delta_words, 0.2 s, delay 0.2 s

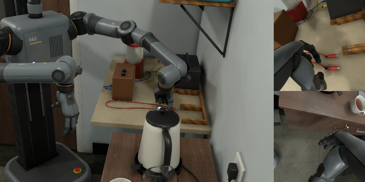R -254 694 1036, -51 82 27, 60 56 -57, 96, tips 17 -13 122, 29 106 124, 6 107 124, -18 107 121. L 175 753 1254, 23 97 -6, 35 -14 -93, 12, tips 17 -26 108, 26 -66 109, 6 -44 75, -13 -40 67. Base. Camera 798, 2 48 88, 100 -5 0

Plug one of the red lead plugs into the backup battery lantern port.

R up 1 away 2t500500500i500500500m500500500r500500500 L right 1 down 8 near 3 tipaway 1 cw 1t500501500i500500501m500500500r500500500 B500500500
